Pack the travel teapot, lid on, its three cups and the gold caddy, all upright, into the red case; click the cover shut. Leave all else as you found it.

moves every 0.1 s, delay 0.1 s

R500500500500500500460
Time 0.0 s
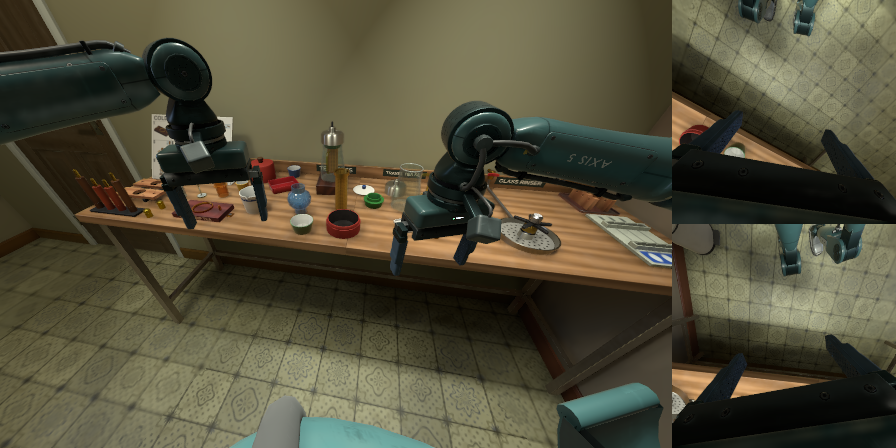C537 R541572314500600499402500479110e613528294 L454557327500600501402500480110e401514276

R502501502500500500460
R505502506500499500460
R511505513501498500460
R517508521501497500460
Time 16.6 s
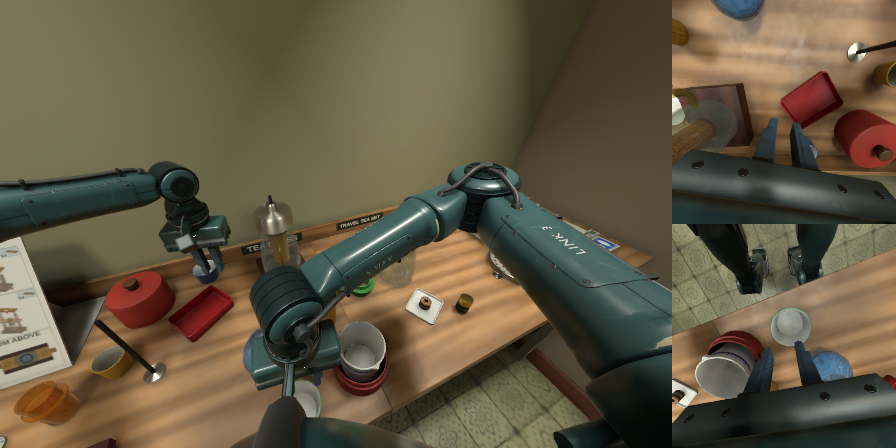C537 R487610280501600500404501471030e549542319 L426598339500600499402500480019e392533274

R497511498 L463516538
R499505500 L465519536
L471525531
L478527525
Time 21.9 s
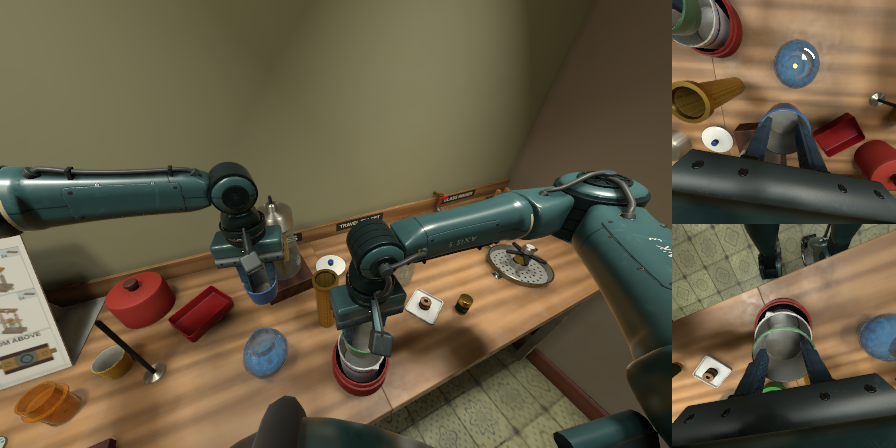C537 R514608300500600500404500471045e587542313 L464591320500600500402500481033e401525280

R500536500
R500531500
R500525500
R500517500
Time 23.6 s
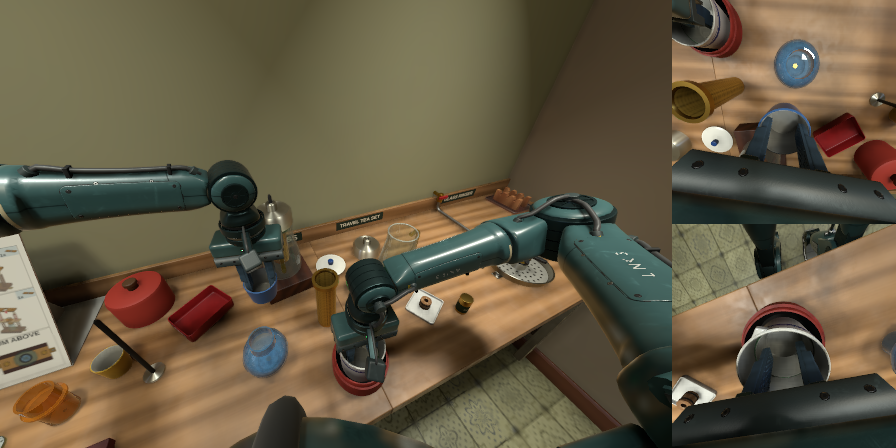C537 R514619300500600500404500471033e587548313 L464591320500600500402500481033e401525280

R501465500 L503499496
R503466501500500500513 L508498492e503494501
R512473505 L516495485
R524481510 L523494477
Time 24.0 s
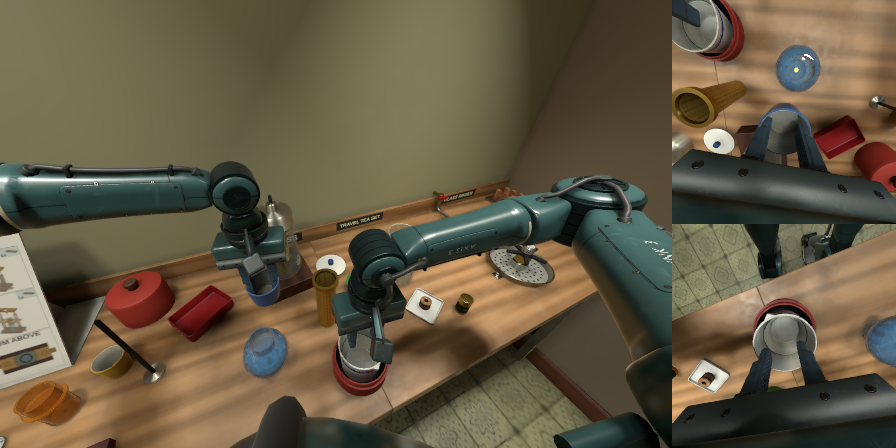C537 R516606301500600500404500471044e590541312 L467590317500600500402500481033e403523280

R537490517 L533493471
R545495522 L541493468
R550499523e545497465 L546496470
R551500523 L549500475e542494517
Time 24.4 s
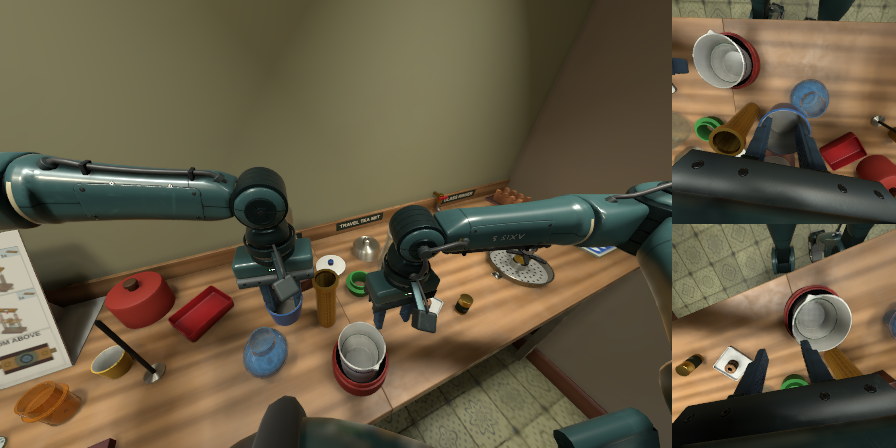C537 R534602309499600500404499471046e608539300 L484588305500600501402500481033e412520285

R550502524 L552504484e547495517
R550505524 L554506491
R550508523 L550510496499500500500
R551508523 L543513499
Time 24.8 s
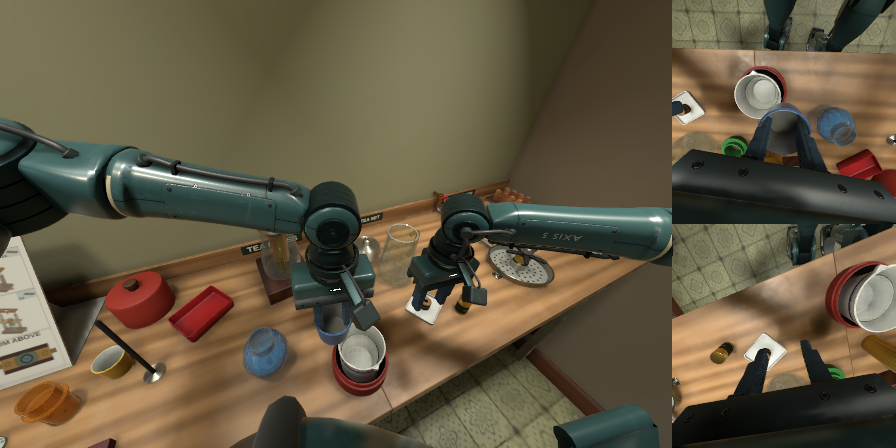C537 R555605320499600500404499471046e622540285 L506591300500600500402500481033e433521292

R550508522 L528516500
R549509522 L514516500
R544512520 L505511500
R537514517 L501505500
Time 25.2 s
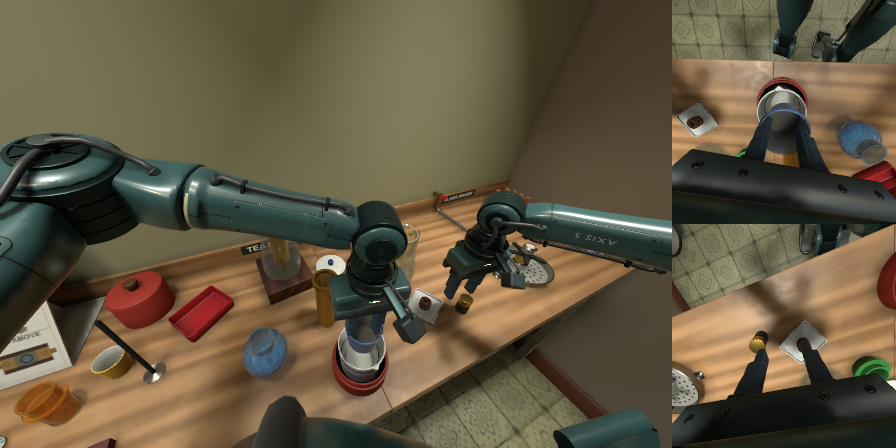C537 R576609329499600500404499471046e627542275 L514597300500600500402500481033e441525294

R526516512
R515515507
R506510503
hold
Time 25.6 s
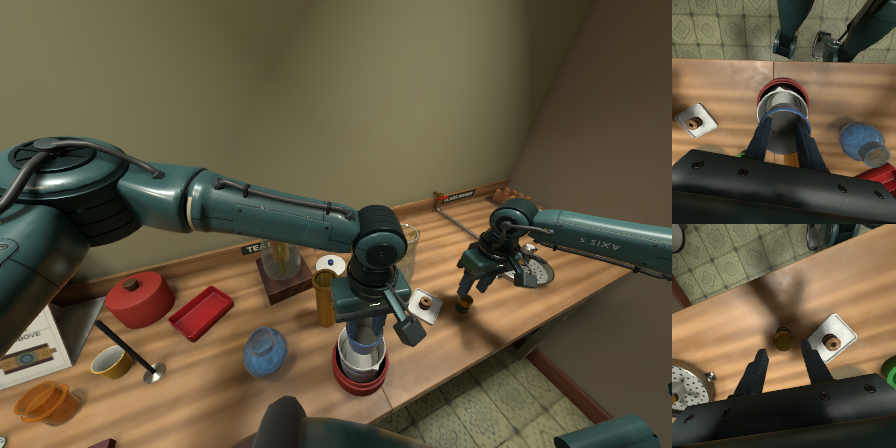C537 R583615333499600500404499471046e628543274 L514597300500600500402500481033e441525294

R500501500
hold
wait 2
L500504502
L500510504
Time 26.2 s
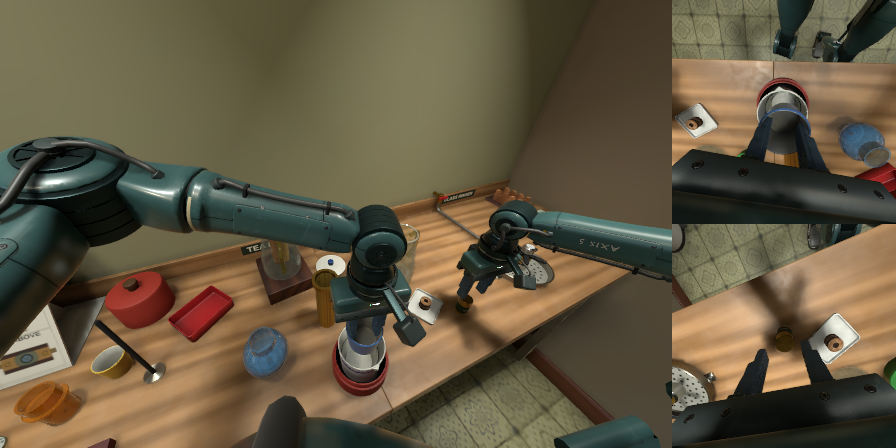C537 R583615333500600500404500471046e628543274 L514598300500600500402500481033e441525294

L501521504
L501529503e506511502
L500535501e506514502
Re500498502 L500535500
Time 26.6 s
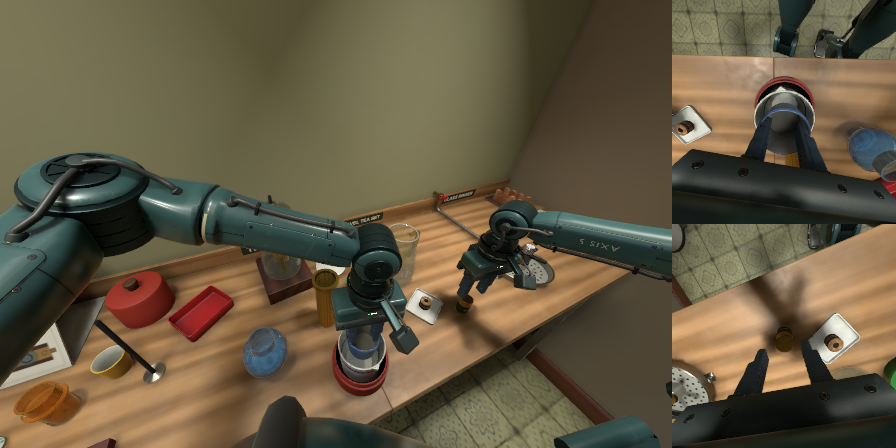C537 R583615333500600500404500471046e628543274 L514609301500600500402500481033e443530295

R499503500 L500530500
R498507501 L500523500
R499513500 L500516500
R500515500 L500509500
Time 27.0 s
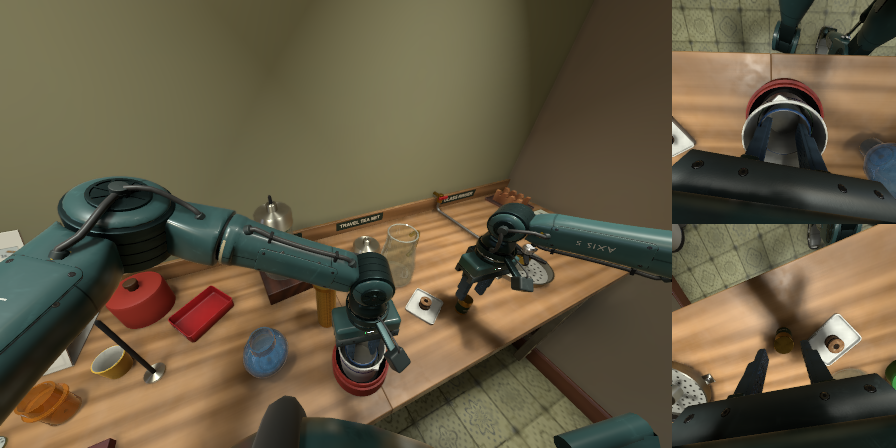C537 R583618333500600500404500471046e627543275 L514620301500600500402500481033e445537296

R500513500 L500505500
R499509500
R500505500 L500500500
hold
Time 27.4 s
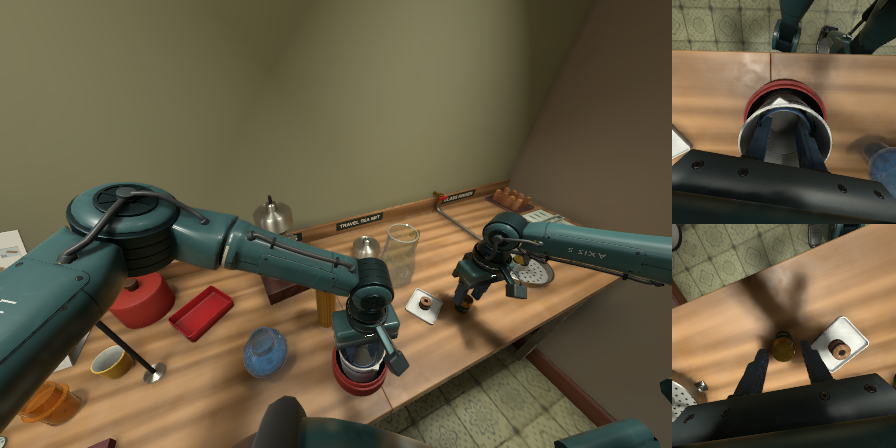C537 R583622333500600500404500471046e627544276 L514621302500600500402500481033e445537296

hold
R500499500500500500478 L500500500500500500490
L500500500500500500490
L500500500500500500490
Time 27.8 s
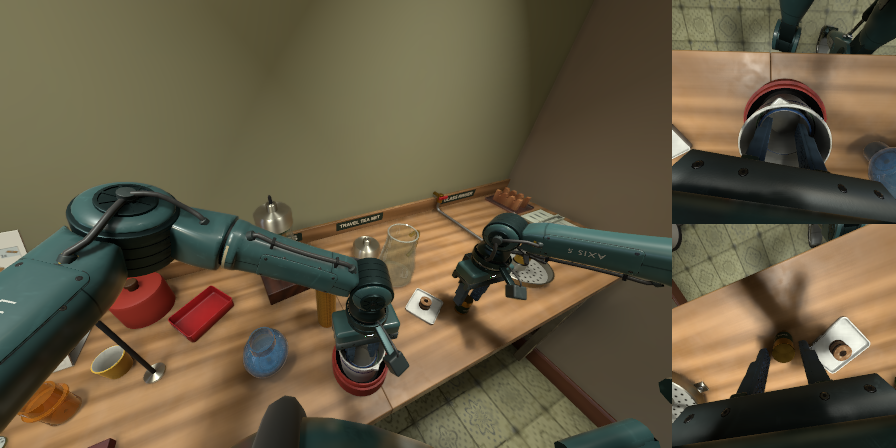C537 R583622333500600500404500471032e627544276 L514621302500600500402500481023e445537296

hold
hold
hold
hold
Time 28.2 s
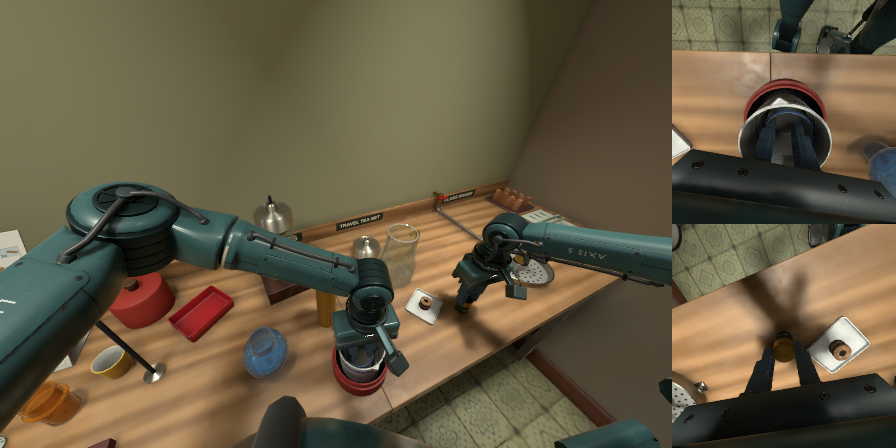C537 R583622333500600500404500471028e627544276 L514621301500600500402500481022e445537296

hold
R500495500 L499495500
R500489500 L499489499
R496479499 L500478500
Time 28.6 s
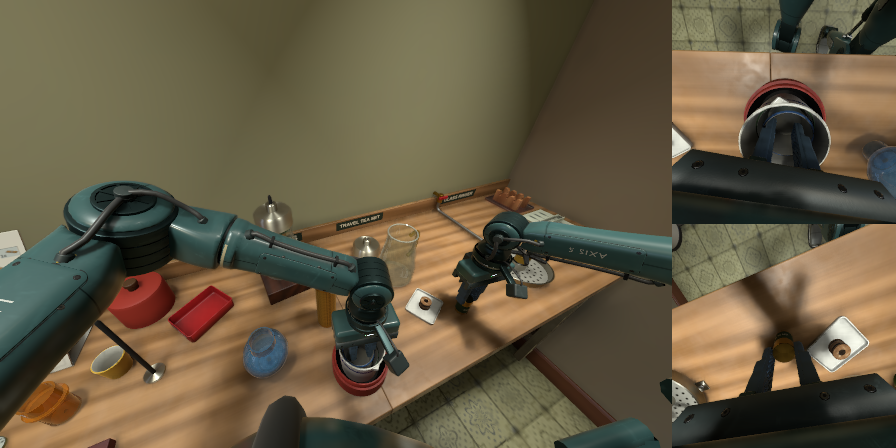C537 R583620333500600500404500471028e627543275 L514619301500600500402500481022e445536296

R491469496 L499469500
R482462492 L495467499500503500500
R474460488 L489469498500507500490
R463468484 L476472498500512500500
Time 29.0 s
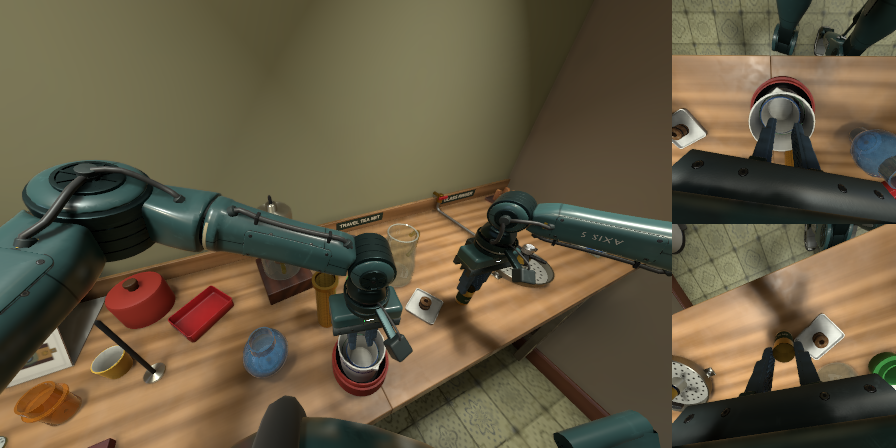C537 R576605330500600501404500471028e627541275 L512606301500600500401500485022e440529295

R457477483 L462474497500515500500e462483492
R458487484 L452477495500517500500e452482487
R464493486e487493520 L448479494500518500500
R475497490 L447481495500518500500
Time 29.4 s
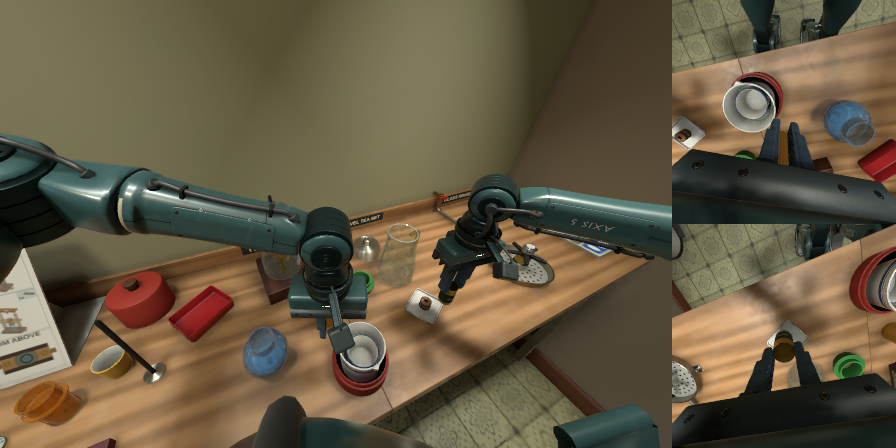C537 R559598323500600500404500471028e623539283 L493595299500600501400500509012e421522289

R485498494 L446482495499517500500
R493500498 L445484496499516501500
L445485496500516501500
R500500500 L445486498500515500500
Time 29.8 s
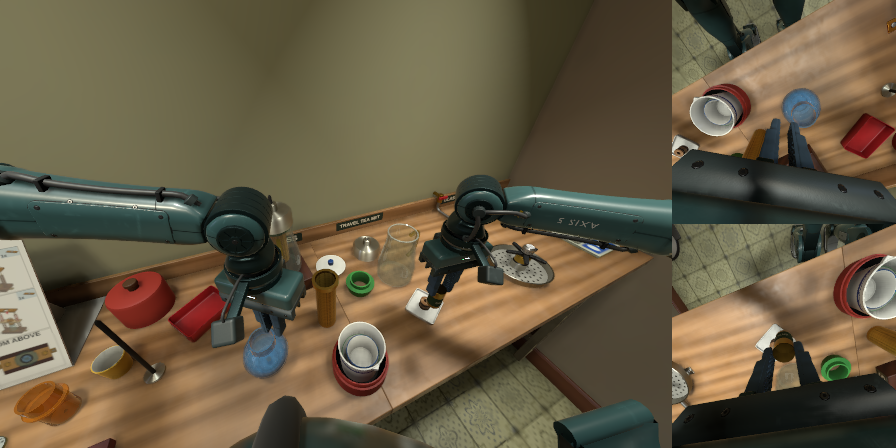C537 R555598321500600500404500471028e621538285 L470588297500600500406500533012e399521277

L444487499500514500500e457502459
L444488501500514501500e462502458
L445488502500514501500e467505458
L445485503500513500500e471507457
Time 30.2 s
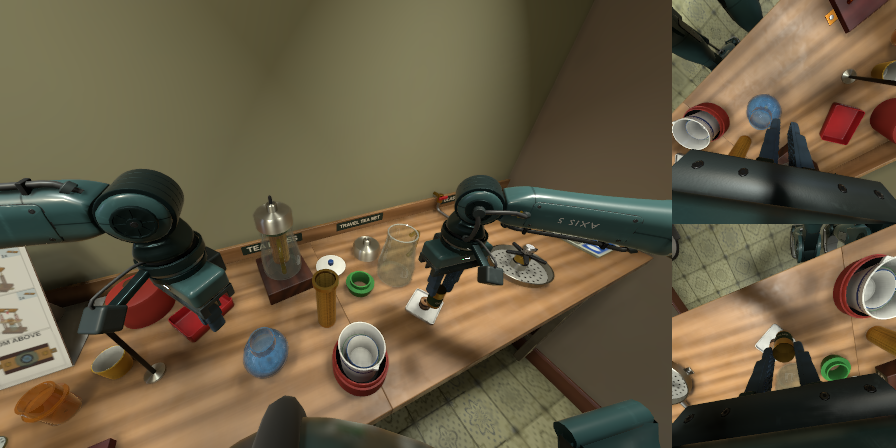C537 R555598321500600500404500471028e621538285 L446583296500600501415500552012e381523258

L446482502500512500500e477507459
L447479502500511501500e482507463
L447478502500510501500e486506466
L447478502500510501500e489504469
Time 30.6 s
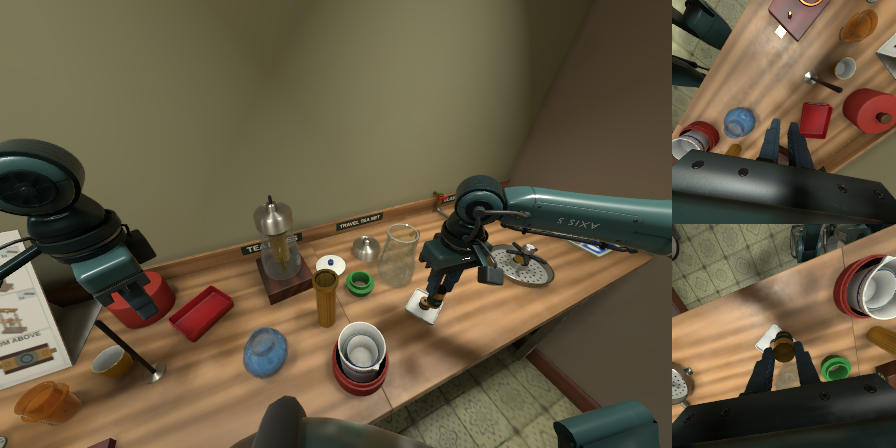C537 R555598321500600500404500471028e621538285 L423574297501600500424500565012e373526241

L448479501500510501500
L449485501500509501500
L452496501500507500500
L458514501500507500500
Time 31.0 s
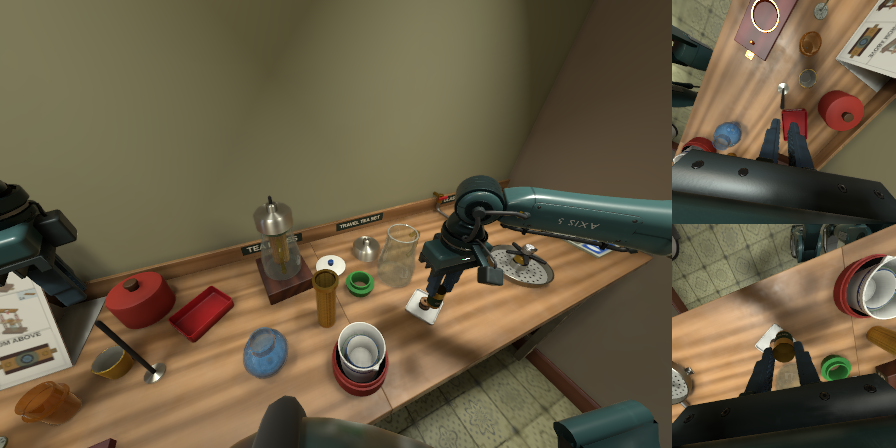C537 R555598321500600500404500471028e621538285 L401568297501600500433500575012e369529230

L465531501500507501500
L474545501500506501500
L482552500500505500500
L488555500500505500500
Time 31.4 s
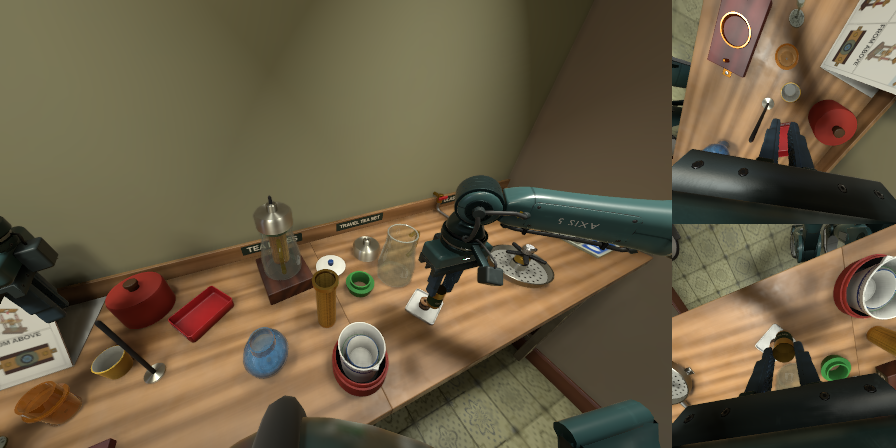C537 R555598321500600500404500471028e621538285 L390586297501600500440501580012e368536225

L492555500500505501500e500508499
L496551500501504501500e500506502
L498544500501503500500
L499533500
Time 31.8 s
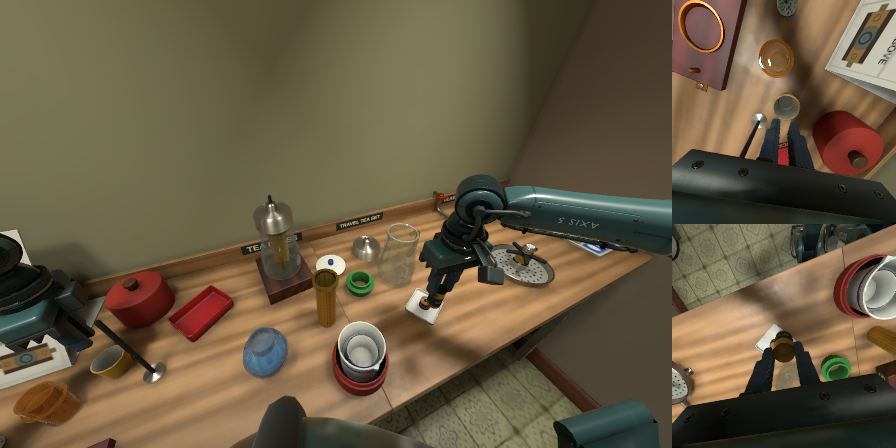C537 R555598321500600500404500471028e621538285 L387607297500600500446500584012e368539225

L499523500
L500514500
L500508500500501500500
L500504500
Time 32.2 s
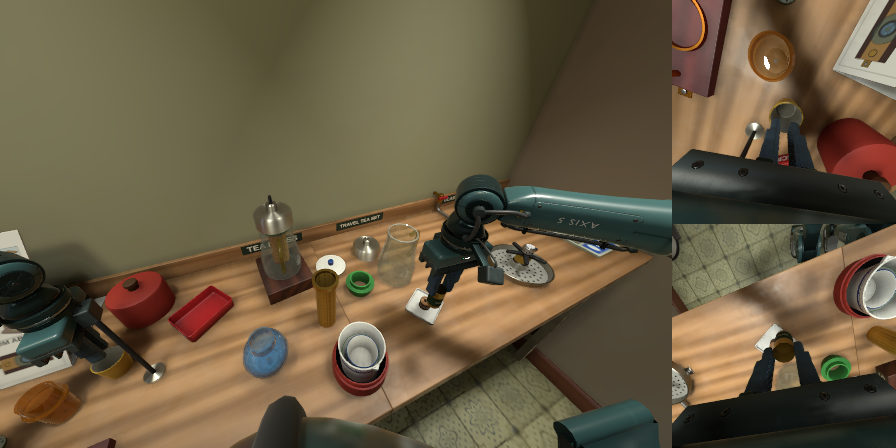C537 R555598321500600500404500471028e621538285 L387614297500600500446500584012e368540227

hold
hold
hold
L499503501
L498509502
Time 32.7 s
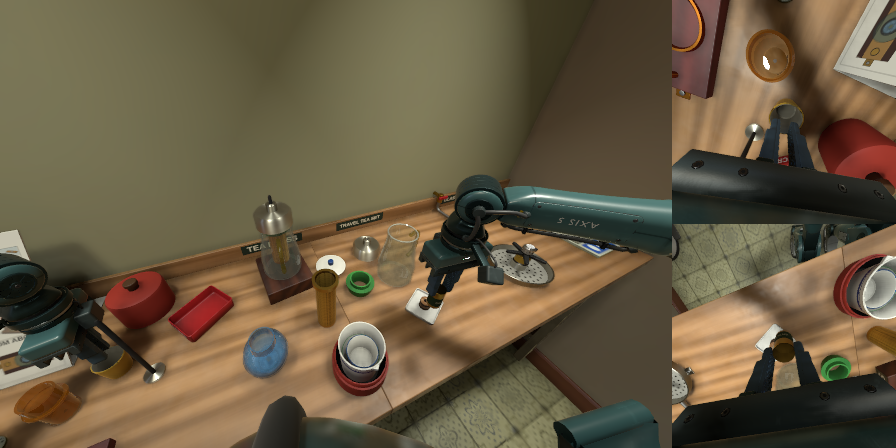C537 R555598321500600500404500471028e621538285 L387615297500600500447500585012e368540227

L498517501
L499521500
L500518500
L500512500500500500511
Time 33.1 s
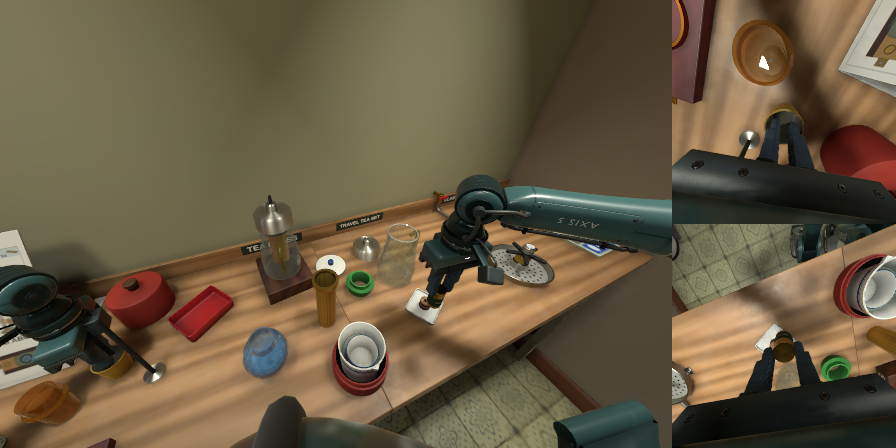C537 R555598321500600500404500471028e621538285 L386623297500600500447500585012e368542229

hold
L500502500
hold
L500499500
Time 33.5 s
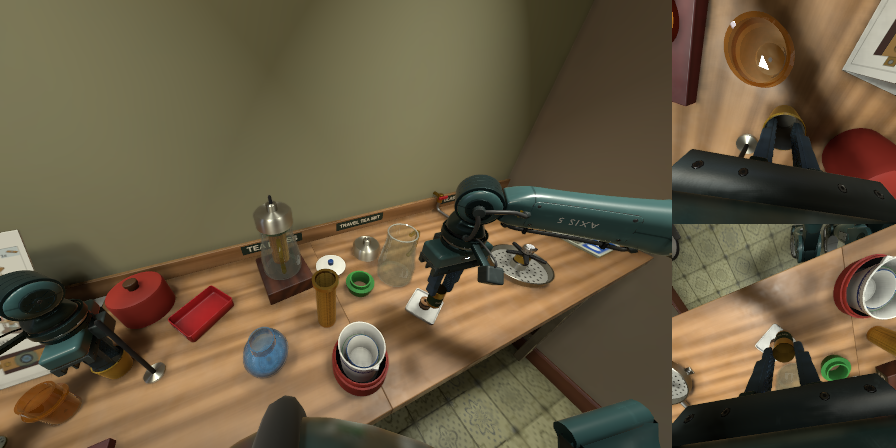C537 R555598321500600500404500471028e621538285 L386624297500600500447500585021e368542230

L500495500
L500488500
L500477500
L500468501
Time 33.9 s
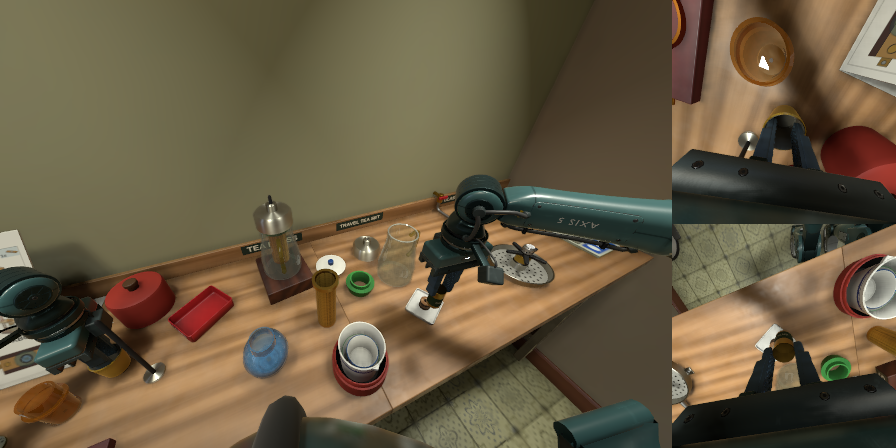C537 R555598321500600500404500471028e621538285 L386619297500600500447500585021e368542228

L501458502500499500500
L501451503e500489495
L503447504500499500500e500487497
L504446505500499500500e501487502
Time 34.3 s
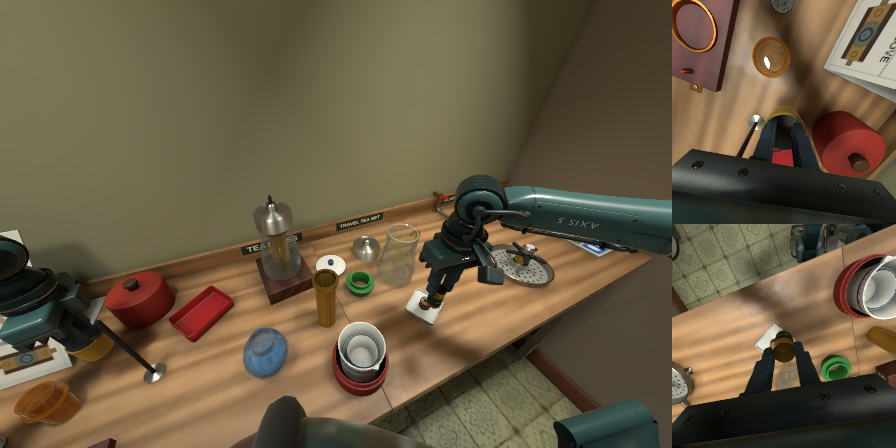C537 R555598321500600500404500471028e621538285 L387599298500600500445500584021e368538226

L507448509500498500500e502487509
L509451514500498500500e504484517
L513462518e505486522
L517475522499498500500e507487527
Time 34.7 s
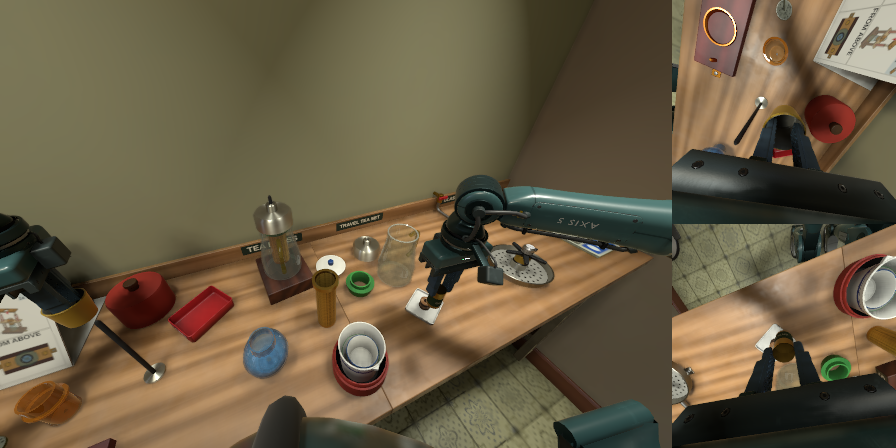C537 R555598321500600500404500471028e621538285 L391579303500600500444500583021e369532232

L524489526
L532499527500498500500
L543503522501497500500
L550504514500496500500
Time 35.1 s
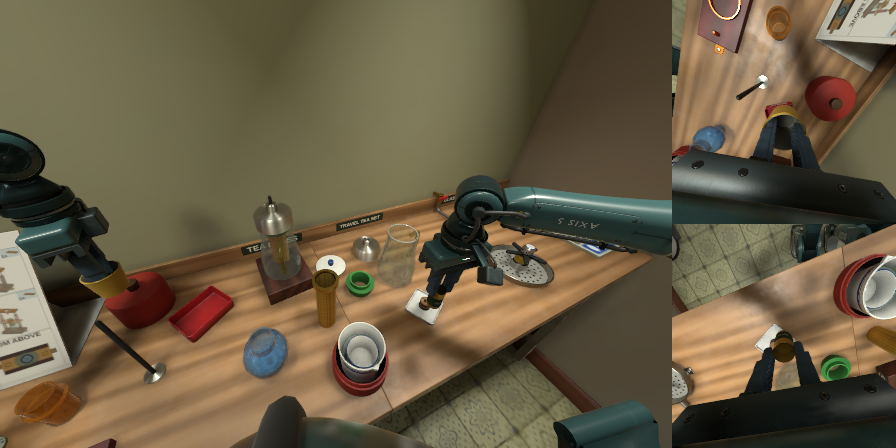C537 R555598321500600500404500471028e621538285 L404577314500600500441500580021e374528246

L554504506500496500500e514492527
L555504499500496500500e515491525
L554504494500496500500e515492523
L554503490500496500500e516493523
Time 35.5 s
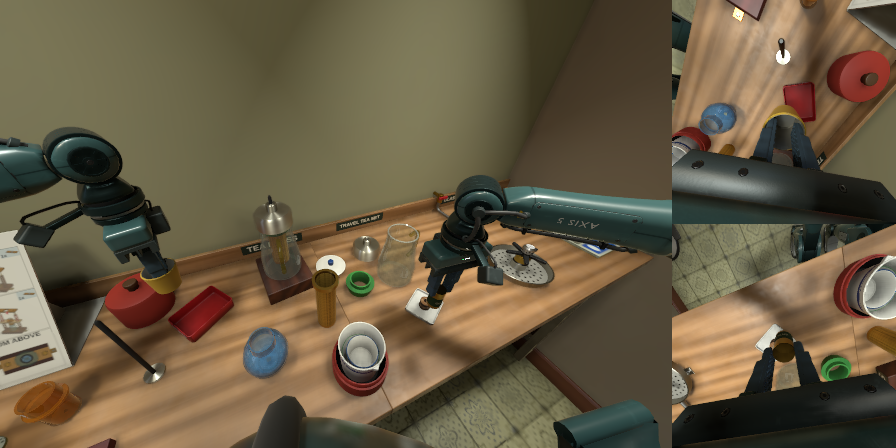C537 R555598321500600500404500471028e621538285 L427579315500600500436500577021e380525257

L553503487500496499500e517493522
L552503485500495499500e519492522
L552504485500495500500
L552504485500495500500
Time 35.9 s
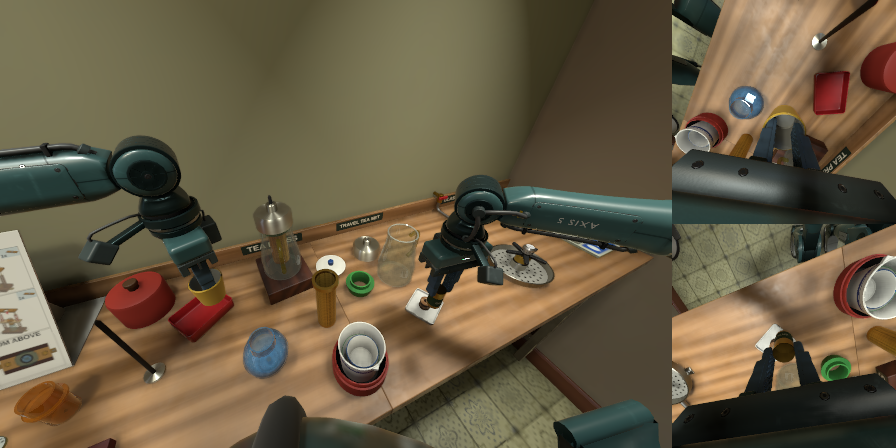C537 R555598321500600500404500471028e621538285 L450580310500600500431500572021e389521267

L553505485500494500500
L553505486500494500500
L553505488500494499500e537493526
L553506489500493499500e541494525
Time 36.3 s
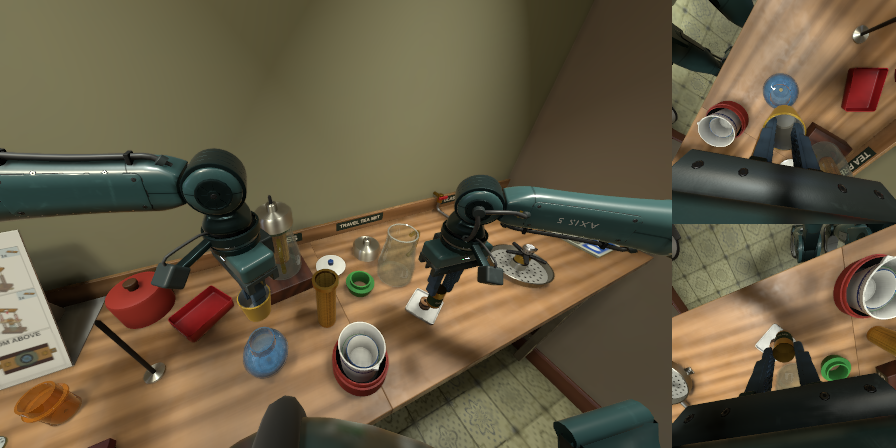C537 R555598321500600500404500471028e621538285 L473582304500600500425500566021e403519279

L553507490500493500500e545496524
L553508492500493500500e548499522
L553510496500493499500e550502519
L553512498500493499500e550504516
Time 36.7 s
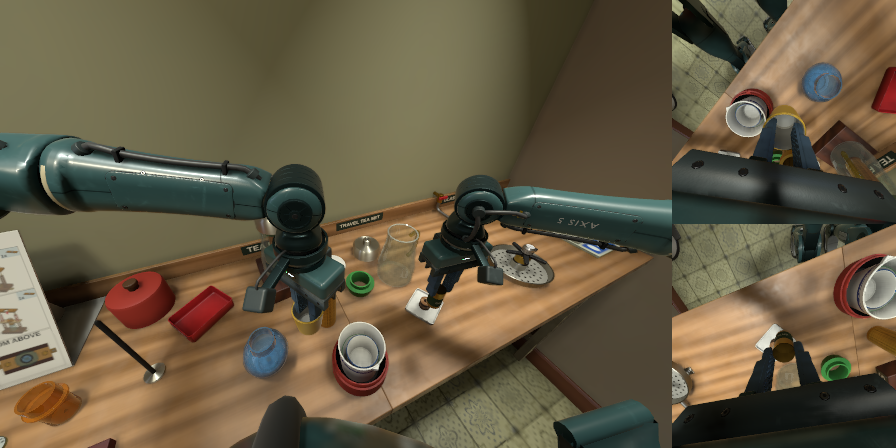C537 R555598321500600500404500471028e621538285 L496586301500600500418500558021e423518289

L548515500500493500500e547506512
L540517501500493500500
L526517501500495499500
L514516501501497499500
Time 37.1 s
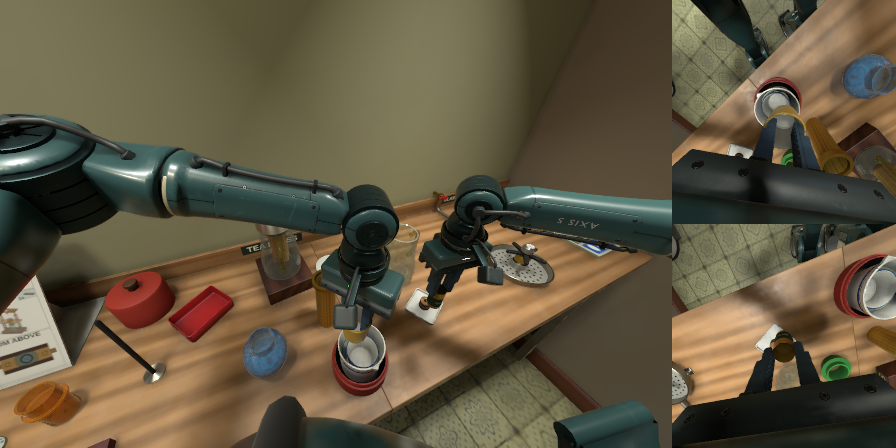C537 R555598321500600500404500471028e621538285 L513593301500600499413500550021e440522293

L505510501501498500500
L502504500
L500501500
hold
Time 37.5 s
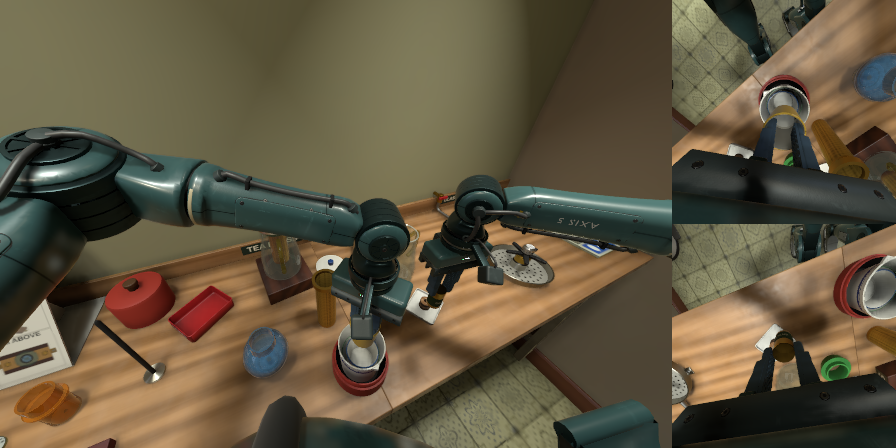C537 R555598321500600500404500471028e621538285 L514596301500600500412499548021e442523294

hold
hold
L500504500
L500510500
L499520500
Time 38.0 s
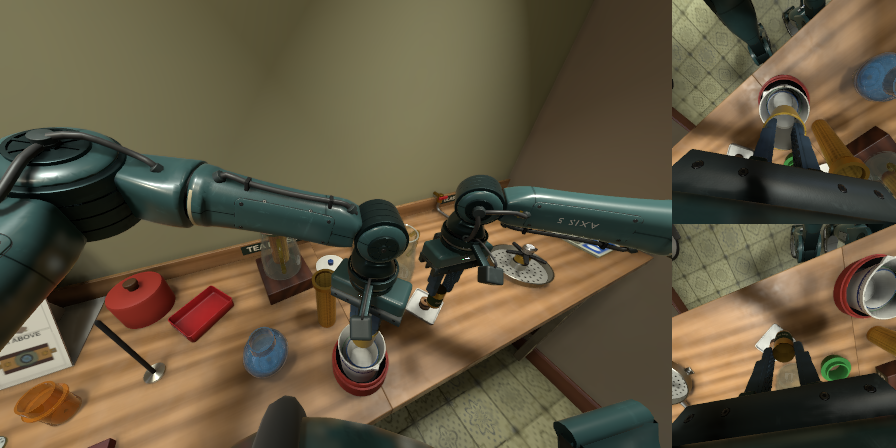C537 R555598321500600500404500471028e621538285 L514597301500600500412500548021e442524294

L499529501
L500534500
L500533500e505517503
L500528500e504514502
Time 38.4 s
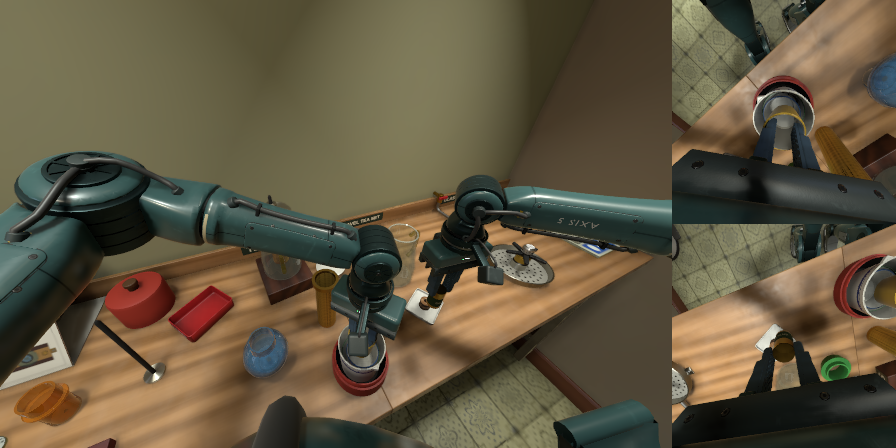C537 R555598321500600500404500471028e621538285 L514609301500600500413500548021e444531295

L500523500e504510501
L500516500
L500509500
L500504500
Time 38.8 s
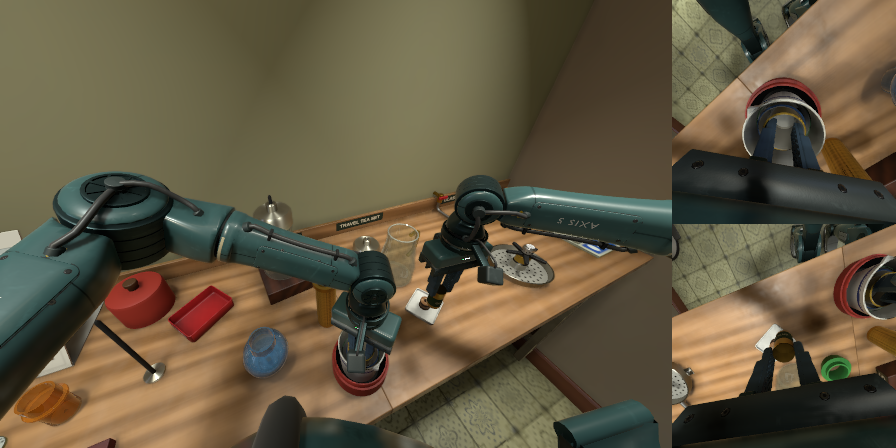C537 R555598321500600500404500471028e621538285 L514618301500600500413500548021e445535296

L500502500
hold
L500501500500500500490
hold
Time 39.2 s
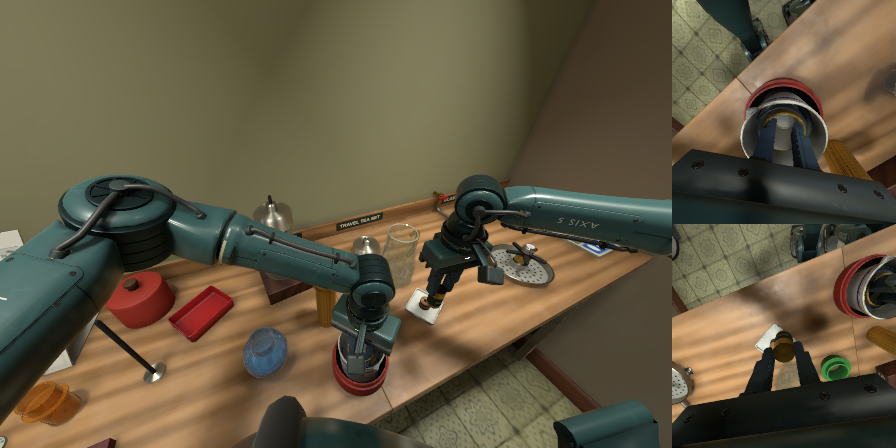C537 R555598321500600500404500471028e621538285 L514619302500600500412500548021e445535296

hold
L500500500
L500497500
L500492500
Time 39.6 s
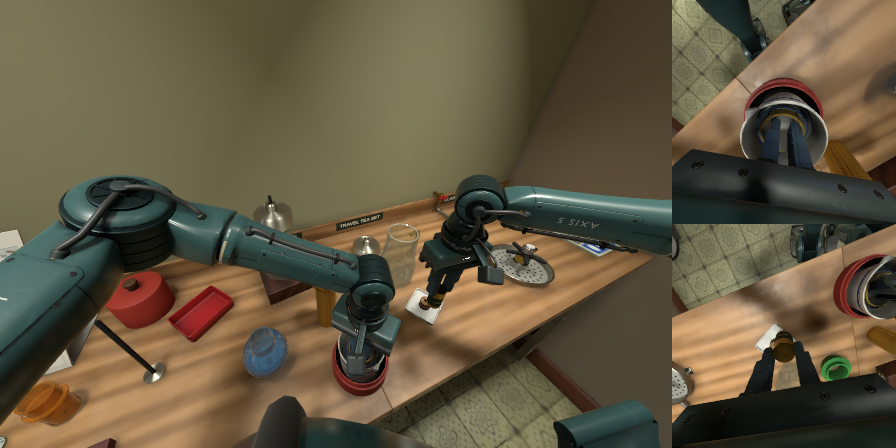C537 R555598321500600500404500471028e621538285 L514619301500600500412500548011e445535296

L500484500
L500475500
R498499499 L497470500
R493498497 L491469501
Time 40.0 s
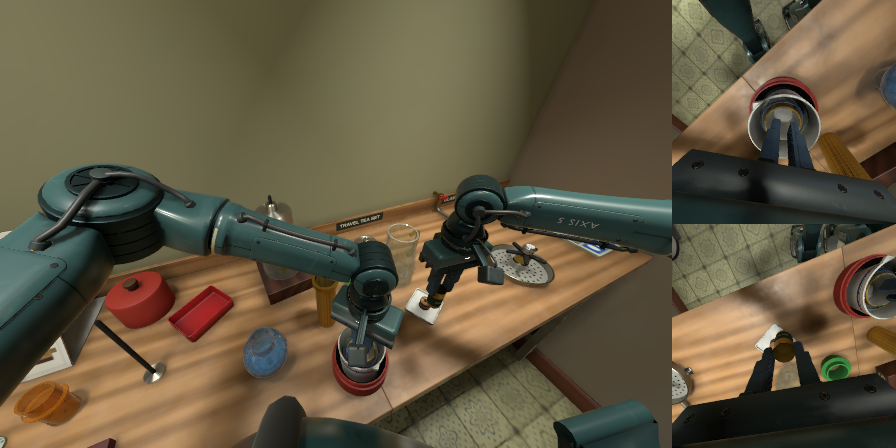C537 R555598321500600500404500471028e621538285 L514609302500600501413499548011e443530295

R484495493 L479472502499500500534e475480495
R475491489 L465475503
R465488485 L455478503
R456487481 L450482504500500500500
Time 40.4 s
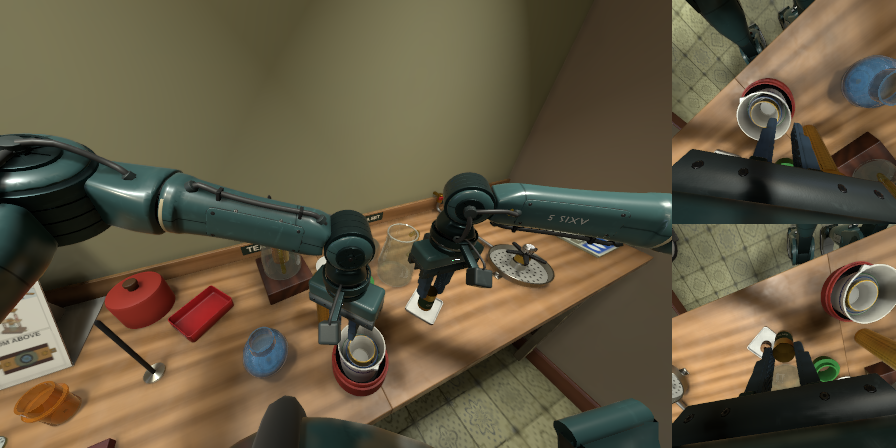C537 R545594317500600500404500471028e616537292 L500598302500600500413500548030e429523292

R451487478 L448486506
R449489475e459487534 L447489508e453493480
R452494477e457487531 L447491510e455495477
R456498478 L447493512e458499476
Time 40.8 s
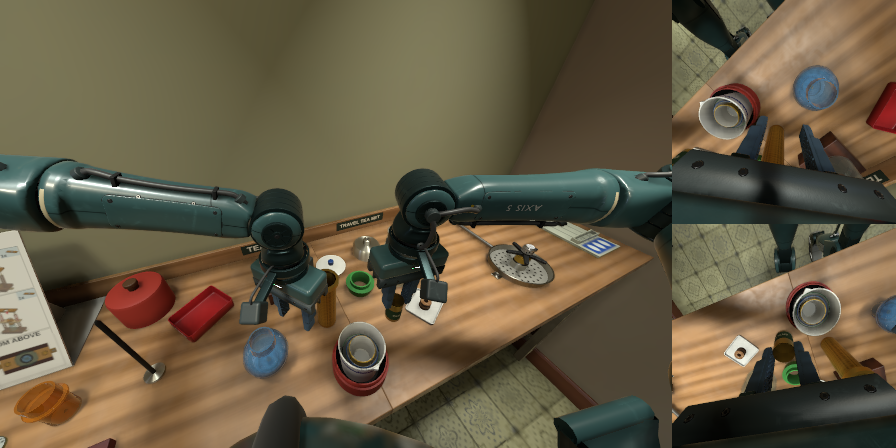C537 R524590307500600500404500471028e599532306 L478593305500600500413500548045e408520283

R466504483 L448494513e461502475
R478510490 L448496514500500500500e465503474
R490512496 L448498514e469504474
R497508498 L447498515
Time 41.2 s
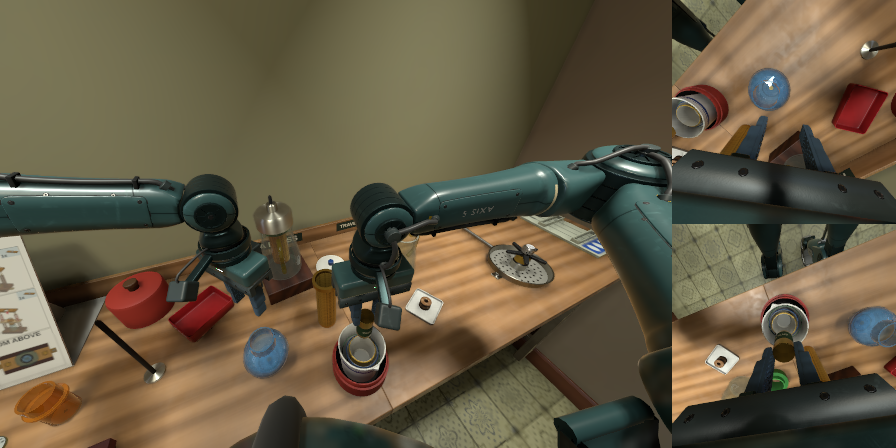C537 R514593302500600500404500471028e588532312 L455591311501600500413500549045e393522272

L448499516
R500500500 L449500516
R500500501 L448501517
L448501516e486505482
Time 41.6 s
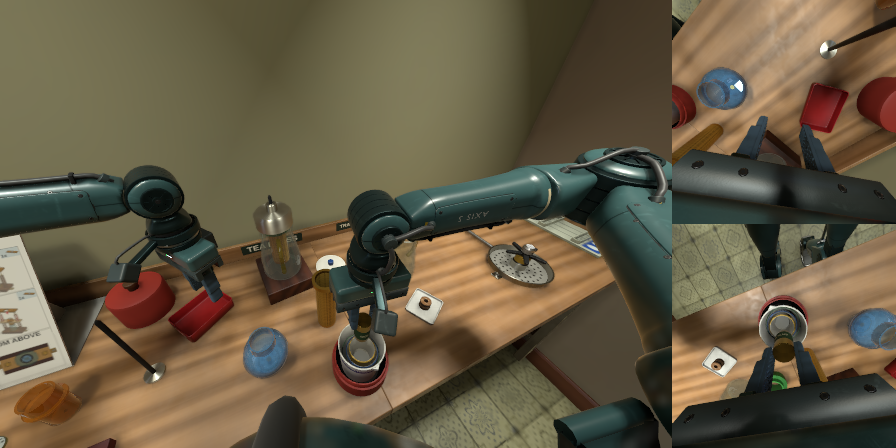C537 R514594301500600500404500471028e588533312 L433591317500600500413500548045e383525262

L448501516e489504485
L448501517e491503487
L447503517
L447503517
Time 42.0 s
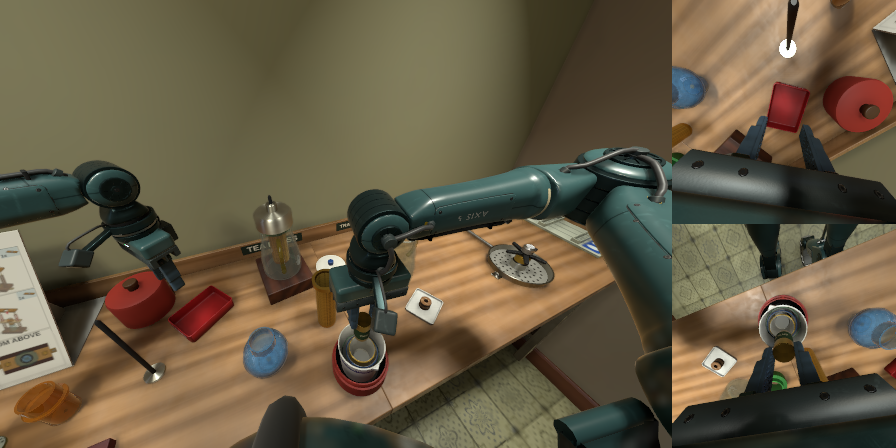C537 R514594302500600500404500471028e588533312 L410592324500600500412501548045e379527256

L448504516
L448505516
L452507515
L457510514e504504507
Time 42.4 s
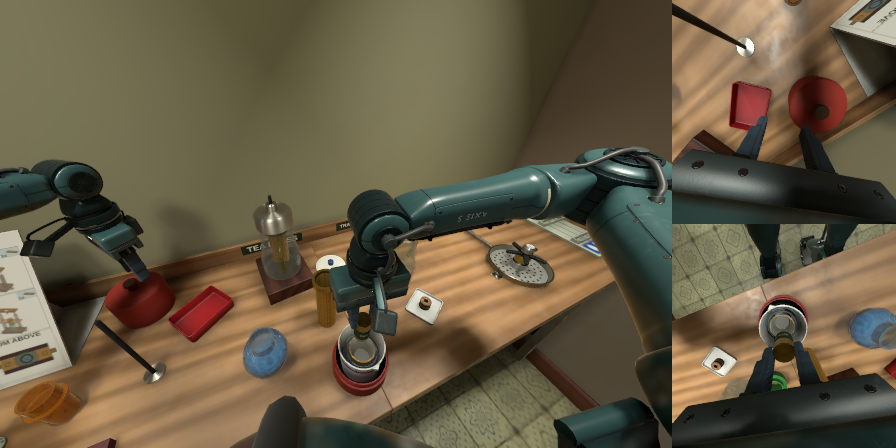C537 R514594302500600500404500471028e588532312 L388594330501600499412501548045e379531257

L467513511
L479515508501500501500
L490513504
L497507501
